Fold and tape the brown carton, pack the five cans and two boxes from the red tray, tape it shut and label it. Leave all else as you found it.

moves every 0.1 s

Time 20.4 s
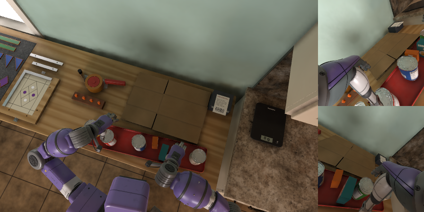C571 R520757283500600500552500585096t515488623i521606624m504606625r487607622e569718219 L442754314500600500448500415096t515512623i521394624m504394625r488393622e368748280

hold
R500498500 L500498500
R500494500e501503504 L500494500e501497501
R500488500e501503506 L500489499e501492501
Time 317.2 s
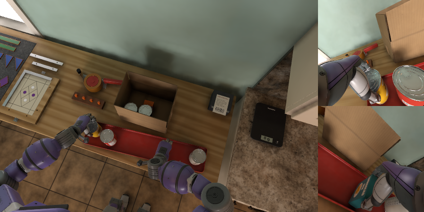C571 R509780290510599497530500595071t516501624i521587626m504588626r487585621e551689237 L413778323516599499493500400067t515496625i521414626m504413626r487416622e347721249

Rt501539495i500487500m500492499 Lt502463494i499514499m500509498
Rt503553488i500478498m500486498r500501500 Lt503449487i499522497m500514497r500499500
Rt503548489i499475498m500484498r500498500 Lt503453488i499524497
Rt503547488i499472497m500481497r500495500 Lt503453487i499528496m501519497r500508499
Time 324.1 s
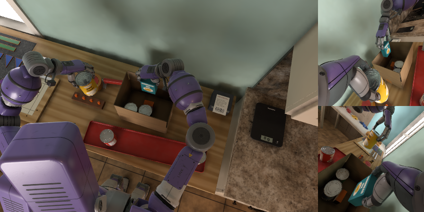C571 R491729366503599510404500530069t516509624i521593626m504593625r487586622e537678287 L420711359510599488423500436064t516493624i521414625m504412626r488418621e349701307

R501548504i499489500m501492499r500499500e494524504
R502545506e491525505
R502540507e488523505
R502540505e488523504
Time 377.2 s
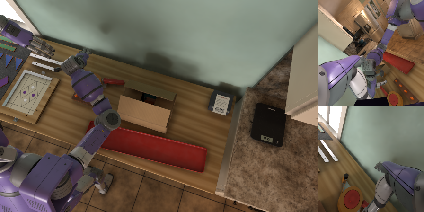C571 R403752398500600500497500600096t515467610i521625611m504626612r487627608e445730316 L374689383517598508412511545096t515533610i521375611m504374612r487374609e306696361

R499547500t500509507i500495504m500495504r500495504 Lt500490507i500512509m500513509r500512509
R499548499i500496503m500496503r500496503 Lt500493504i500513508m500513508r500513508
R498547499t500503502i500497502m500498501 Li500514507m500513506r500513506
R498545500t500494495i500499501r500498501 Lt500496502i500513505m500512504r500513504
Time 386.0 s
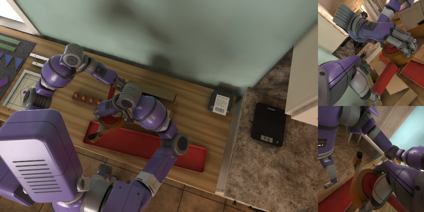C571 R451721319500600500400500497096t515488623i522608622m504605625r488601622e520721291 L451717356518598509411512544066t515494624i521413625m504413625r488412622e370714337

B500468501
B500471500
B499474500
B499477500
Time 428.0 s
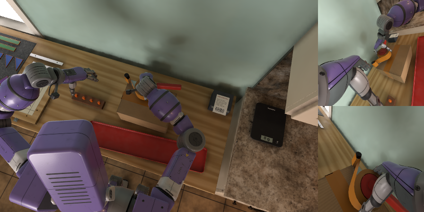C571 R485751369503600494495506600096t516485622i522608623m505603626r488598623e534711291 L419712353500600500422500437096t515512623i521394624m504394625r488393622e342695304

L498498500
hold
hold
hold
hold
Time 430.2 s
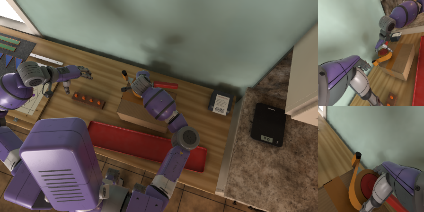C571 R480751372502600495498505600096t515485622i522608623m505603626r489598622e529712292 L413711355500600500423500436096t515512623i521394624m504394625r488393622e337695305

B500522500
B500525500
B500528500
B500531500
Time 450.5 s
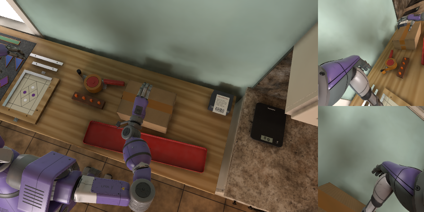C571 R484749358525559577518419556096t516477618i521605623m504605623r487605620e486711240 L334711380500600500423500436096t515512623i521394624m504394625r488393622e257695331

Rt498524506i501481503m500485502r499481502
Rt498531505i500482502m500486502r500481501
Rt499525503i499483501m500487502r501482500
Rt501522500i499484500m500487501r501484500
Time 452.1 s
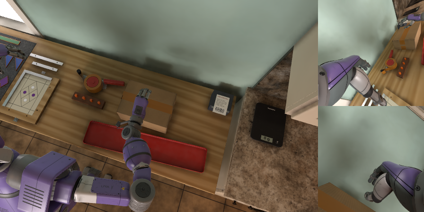C571 R484749358525559577518419556029t515525624i521569626m504569625r487569621e486711240 L334711380500600500423500436096t524509624i522391623m504392625r488393621e257695331

Lt539412460i504473480m500464484r496471484
Lt498418455m500472484r496476485
Lt481449469i502493493m500482485r497485488
Lt479476486i501495495m500491491r499492492
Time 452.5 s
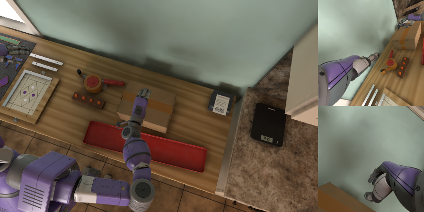C571 R484749358525559577518419556029t515525624i521569626m504569625r487569621e486711240 L334711380500600500423500436032t567404578i526362603m504352607r483362605e257695331

Lt489493497r499493493
Li500500499
Lt498499500i500499499 B500499500
Li500497496 B500496500
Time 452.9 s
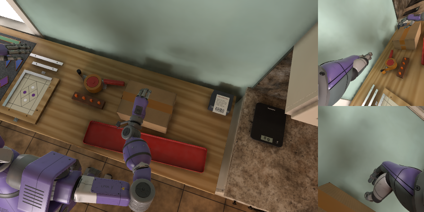C571 R484749358525559577518419556029t515525624i521569626m504569625r487569621e486711240 L334711380500600500423500436028t556397575i526360601m504347602r482355598e257695331

B501492500
Lt500500499i500500499r500500499 B501488500
Li500501500 B501485500
Li500501500 B501482500
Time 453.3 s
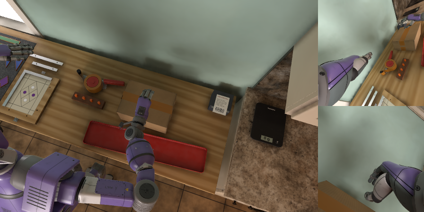C571 R488749357525559577518419556029t515525624i521569626m504569625r487569621e490711239 L338711379500600500423500436027t555396574i526360601m504347602r482355597e261695330

Li501497495 B501480500
Li501495494 B502476500
Lr500500501 B502474500
B502471500
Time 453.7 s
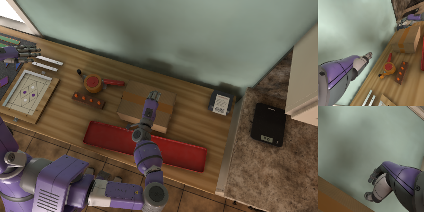C571 R497749354525559577518419556029t515525624i521569626m504569625r487569621e500711237 L347711377501600500423501436028t556397574i527359601m504347602r482355597e271695328

B502469499
Li500501500 B502467499
B502465500
Li500497496r500500499 B502464500
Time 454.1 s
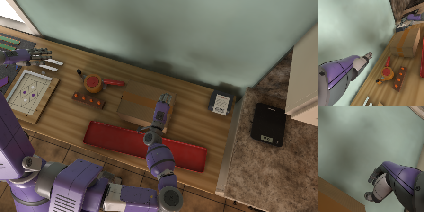C571 R511749350525559577518419556029t515525624i521569626m504569625r487569621e513711233 L361711373500600500423500436027t556397574i526362603m504347602r482355598e284695324

B503462500
B503461500
B503461500
B503459499
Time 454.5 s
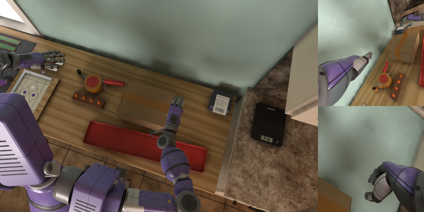C571 R527749346525559577518419556029t515525624i521569626m504569625r487569621e529711229 L377711369500600500423501436028t556397574i526360601m504347602r482355597e300695320

Lr500500501 B503460499
B502459500
B502460500
B503461500
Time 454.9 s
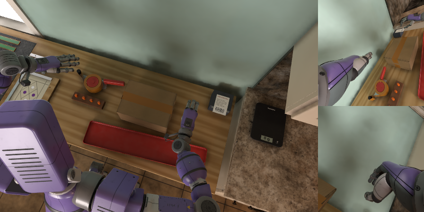C571 R544749342525559577518419556029t515525624i521569626m504569625r487569621e545711225 L394711365500600500423500437028t556397574i526360601m504347602r482355598e317695316

Lr500500499 B503461500
B503462500
Lr500500499 B502464499
B502465499
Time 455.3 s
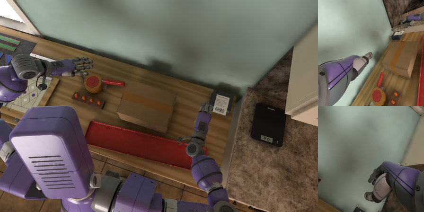C571 R559749338525559577518419556029t515525624i521569626m504569625r487569621e561711221 L409711361500600500423500437028t556397574i526360601m504347602r482355597e332695312

B502467500
B502470500
B502472500
B502475500
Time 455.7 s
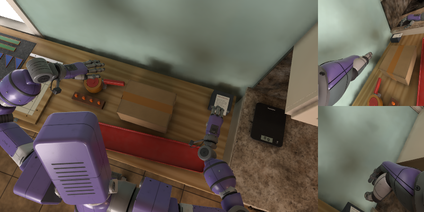C571 R572749334525559577518419556029t515525624i521569626m504569625r487569621e574711217 L422711357500600500423500437028t556397574i526360601m504347602r482355597e345695309

B502478500
B501480500
B501483500
B501486500
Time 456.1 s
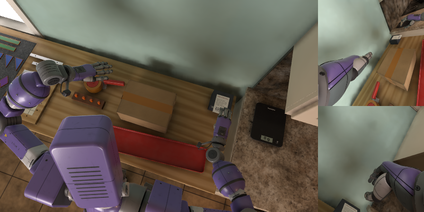C571 R581749332525559577518419556029t515525624i521569626m504569625r487569621e582711215 L431711355500600500423500437028t556397574i526359601m504347602r482355597e353695307

B501489500
B500493500
B500497500
Li500501500
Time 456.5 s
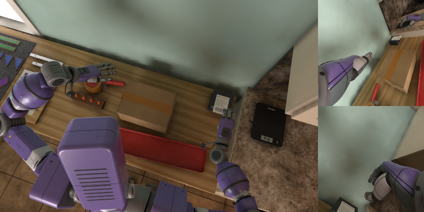C571 R584749331525559577518419556029t515525624i521569626m504569625r487569621e585711214 L434711354500600500423500437028t556397574i526359601m504347602r482355597e357695306

Li500497496
hold
hold
hold
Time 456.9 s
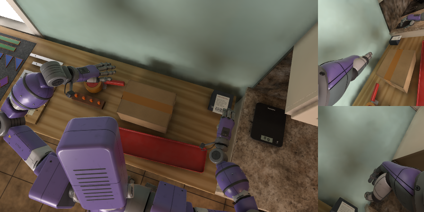C571 R584749331525559577518419556029t515525624i521569626m504569625r487569621e585711214 L434711354500600500423500437028t556397574i526359601m504347602r482355597e357695306

Li501497496
hold
Li500501500
Li500497496
hold
R500502501t500501500i500499500m500498500r500499500
R501513503t501505499i500496499m500499500
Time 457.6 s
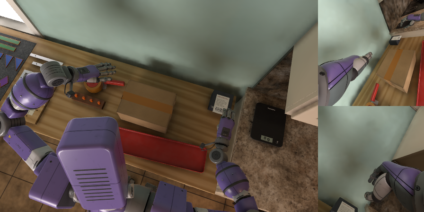C571 R584749331525559577518419556029t515525624i521568626m504569625r487569621e585711214 L434711354500600500423500437028t556397574i526359601m504347602r482355597e357695306

R502525506t500501500i500499500m500499500
R503531508t500505499i500496499m500499500 Li500501500
R503532509t500499500i500501500 Li501497496
R503532509
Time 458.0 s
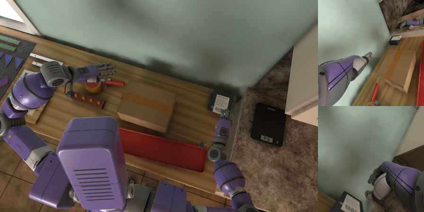C571 R585761334525559577518419556022t515529623i521565625m504567625r487568621e584720218 L434711354500600500423500437027t556397574i526361602m504347602r482355597e357695306

R503531508t500497501
R503531508
R503531508 Li500497496
R503531509e492520515 Li500501500
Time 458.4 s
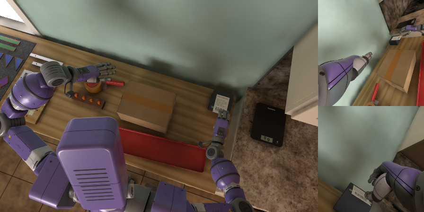C571 R586774338525559577518419556026t515526624i521567625m504567625r487568621e580729223 L434711354500600500423500437028t556397574i527359600m504347602r482355597e357695306

R503529509e491518516 Li500497496
R503521510500501500500e492515514
R504514512e493512513
R504508513e495508513
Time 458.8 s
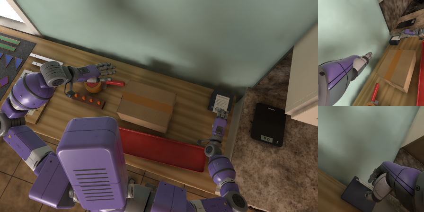C571 R587784342526559577519419556026t515526624i521567625m504567625r487568621e577736229 L434711354500600500423500437028t556397574i526359600m504347602r482355597e357695306

R504502513 Li500501500
R503501508 Li500497497
hold
hold
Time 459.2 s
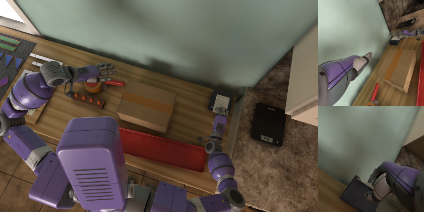C571 R589784346526559577519419556026t515526624i521567625m504567625r487568621e576737232 L434711354500600500423500437029t556397574i526358600m504347602r482355597e357695306

R500499500 Li500500499
Li500500499
Li500500499
Rt500506500i500496500m500496500r500495500 Li501497496
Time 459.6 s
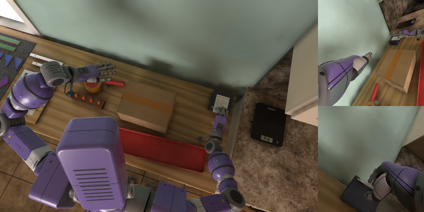C571 R589784346526559577519419556026t515526624i521567625m504567625r487568621e576737232 L434711354500600500423500437028t556397574i526360601m504347602r482355597e357695306

hold
Ri500496500m500495500r500495500
Rt500505500i500496500m500495500r500495500
Rt500504500i500496500m500495500r500495500 Li500497496
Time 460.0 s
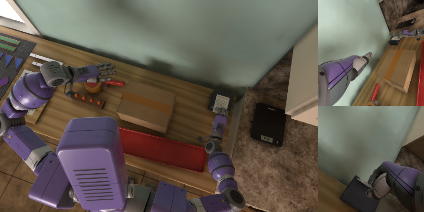C571 R589784346526559577519419556015t515532624i521562625m504561625r487562621e576737232 L434711354500600500423500437028t556397574i527360601m504347602r482355597e357695306

Rt500504500i500496500m500495500r500495500
Rt500505500i500496500m500495500r500495500
Rt500505500i500496500m500498500r500495500
Rt500505500i500496500m500501500r500495500
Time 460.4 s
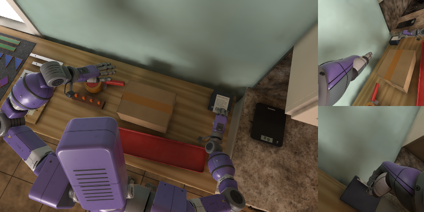C571 R589784346526559577518419556006t515537625i521557625m504558626r487556622e576737232 L434711354500600500423501437028t556397574i526360601m504347602r482355597e357695306

Rt500500499i500495500r500495500
Rt500506498i500498499m500496499r500499500
Rt501509497i499497498m500496499r501498499
R500502500
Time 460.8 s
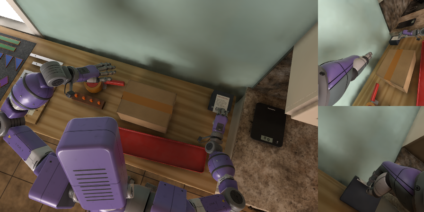C571 R589784346526559577518419556004t515538624i521556625m504557626r487554622e576737232 L434711354500600500423500437028t556397574i526359601m504347602r482355597e357695306

Rm500497499
Ri500496499m500496498
Ri500495499
Rt501508497i500495498m500495498
R499500498t501509497i500494498
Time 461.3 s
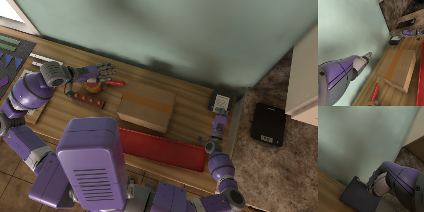C571 R589784346526558577518419555001t515540624i521556625m504557626r488554622e576737232 L434711354500600500423500437028t556397574i526359601m504347602r482355597e357695306

R497497493t501510497r500497499
R496494487t501509497i500493498m500494498 Li500501500
R494491482t501510497i499492497r500496498 Li500497496
R494488482
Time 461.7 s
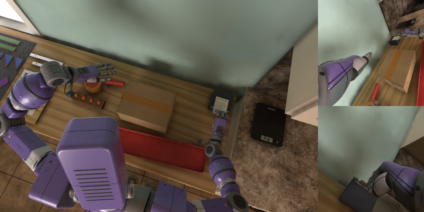C571 R587781340526559576518419556000t515543623i521555625m504554625r488551621e578734228 L434711354500600500423500437027t556397574i526361602m504347602r482355597e357695306

R493486482t501510496i499492497r500499499
R493484481m501496498
R493482479m501495498
R493479478
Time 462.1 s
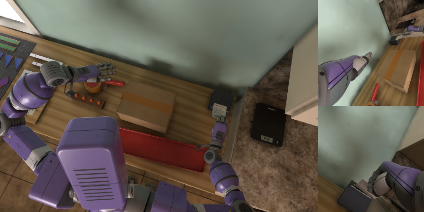C571 R584774332526559576519419556000t515543623i521554625m504553625r487551620e581727220 L434711354500600500423500437028t556397574i526359601m504347602r482355597e357695306

R493475479 Li500501500
R494471481 Li501497496
R494466482
R491473486496503499500 L500503499500501500500
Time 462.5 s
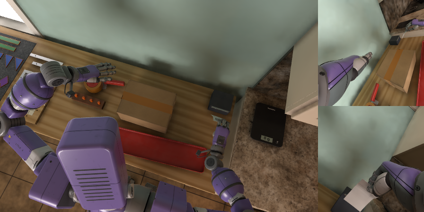C571 R581761324527559576519419556000t515543623i521554625m505553625r487551620e584716213 L434711354500600500423500437028t556397574i527360601m504347602r482355597e357695306

R485489492489507497500 L501508498500503500500
R482501497483510496500 L502513497500505500500i500497496
R480507500478510495500 L502516497500506500500i500501500
R480506500475509495500 L502516497500506499500i500497496
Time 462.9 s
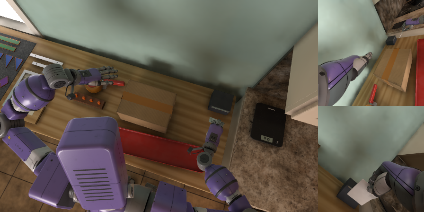C571 R574762322539574554523435572000t515543623i521554625m505553625r487551620e584715214 L434716353500600500418501442027t556397574i526361602m504347602r482355597e356697304

R480502500473506497500e500510524 L502516496500505499500
R480497500472503498500e501506528 L502516496500506499500
R480491500471500500500t500509497 L502516496500506500500
R479487500472497502500 L502516497500506500500i500501500
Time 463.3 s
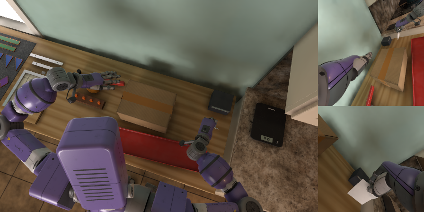C571 R566760320542588520525467591000t515542623i521554625m505553625r487551620e584718225 L435723351501600500414501450028t556397574i526359600m504347602r482355597e354698302

R478483501473493503500 L502516497500506499500i500497496
R478481501474490505500 L502516497500506499500
R477477502475488507500 L502516496500506499500
R476476503477486509500 L502515496500505499500
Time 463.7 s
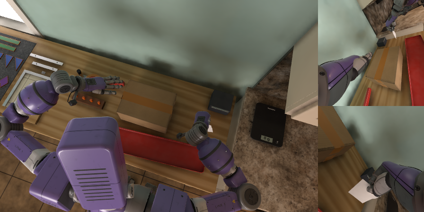C571 R556751320535593492511504599000t515542623i521554625m505553625r487551620e584717239 L436730350503600500410502457028t556397574i526359600m504347602r482355597e353699301

R476476504480484510500 L502514496500505499500i500501500
R476476504483482511500 L502514496500505499500i501498497
R476476505485480512500 L502514497500505499500i501497496
R475476505487479514500 L502514497500505499500
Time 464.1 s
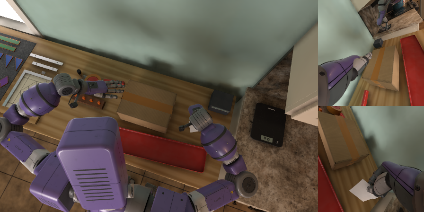C571 R547742321525594479486525596000t515542623i521554625m505553625r487551620e581714252 L437735349504600500407503463028t556397574i526360602m504347602r482355597e353700300

R474478506490479515500 L502514497500505499500
R474481506493479515500 L502514497500505499500
R474483506495479516500 L501514497501505499500i500497496
R474487506498479518500 L501513497501505499500
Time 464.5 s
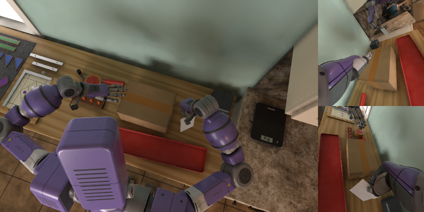C571 R534733324510596473448528581000t515542623i521554625m505553625r487551620e578712260 L438742347505600500404505471028t556397574i527360601m504347602r482355597e352702299

R474490506500480519500 L501513496500505499500
R473494507503481519500e493508508 L502512497500505499500
R473497507505482519500 L502512497500504499500
R473500507508484520500 L502512497501504499500
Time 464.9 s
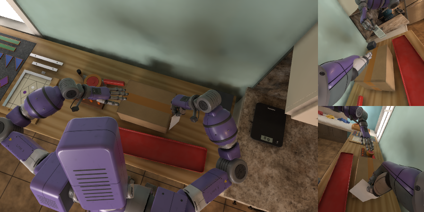C571 R522730327490597479422505563000t515542623i521554625m505553625r487551620e575716264 L439747346507600500403507478028t556397574i526360601m504347602r482355597e352703299

R473504507510486521500 L501512497500504499500
R473506507511487521500 L501510498500504499500
R474509507513489522500 L501511498500504499500
R475511507514491522500 L501511498501504499500
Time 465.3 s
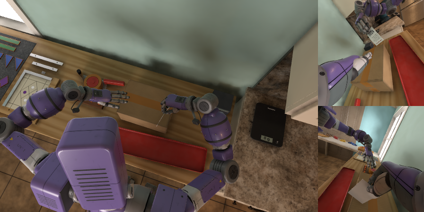C571 R510733330463592491416471546000t515542623i521554625m505553625r487551620e571727264 L439751345508600500402508484028t556397574i526360601m504347602r482355597e352704299

R477512506515493521500 L501509498501504499500
R478513506516495522500 L501509497500503499500
R481513506516498522500 L501508498500503499500
R484512506516499522500 L501508498500503500500
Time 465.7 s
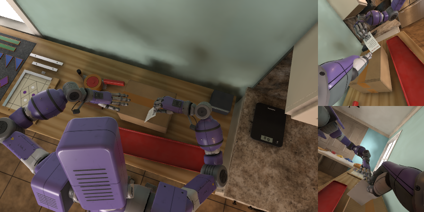C571 R500738333436576508429437530000t515542623i521554625m505553625r487551620e563742259 L440755344510600500401510489028t556397574i526359601m504347602r482355597e352705299

R488510506516501522500 L501507498500503500500
R490508506516503522500 L501507499501502499500
R492508505515504522500 L501506499501502499500
R493506504512504518500t499508497m500495497 L500505499
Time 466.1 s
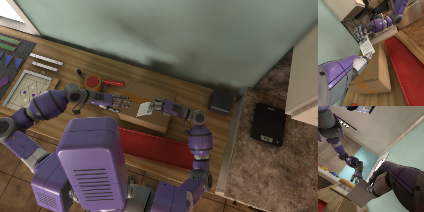C571 R495740336416548525454412516000t515542623i521554625m505553625r487551620e551757254 L440758343510599501401510492028t556397574i526359601m504347602r482355597e353706299

hold
hold
hold
Li500501500
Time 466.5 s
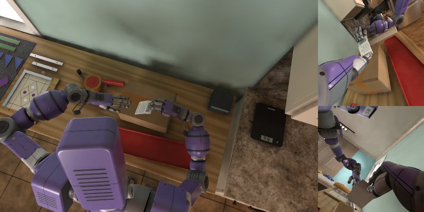C571 R495740337415544528458410514000t515542623i521553625m504553624r487551620e547759253 L440758343510599501401510492028t556397574i526359601m504347602r482355597e353706299

R500502500500502500500e503501496 L501502500500501500500i500497496
R499505499500507500500 L502505501
R499514499500508500500 L504509501500502500500
R500525499 L506513499500501500500
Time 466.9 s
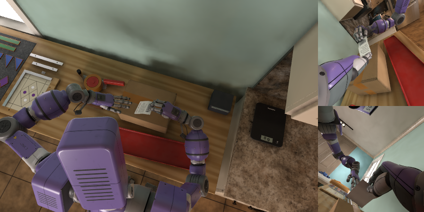C571 R495744337417544534459410517000t515542623i521553625m504553624r487551620e547761249 L441761343510599501401510494028t556397574i526359601m504347602r482355597e353707300

R502532499 L509516497
R504531498 L513515496e506504507
R507526498 L515511495i500501500
R509525497 L517509495i501497496
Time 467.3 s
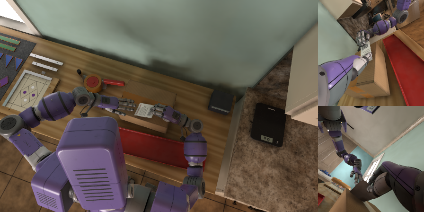C571 R497756336417544535460410517000t515542623i521553625m504553624r487551620e544764246 L447766342510599501401510494027t556397574i526361602m504347602r482355597e356710303

R508519498 L515512494
R504511499 L513517496
L509521497
L508524497
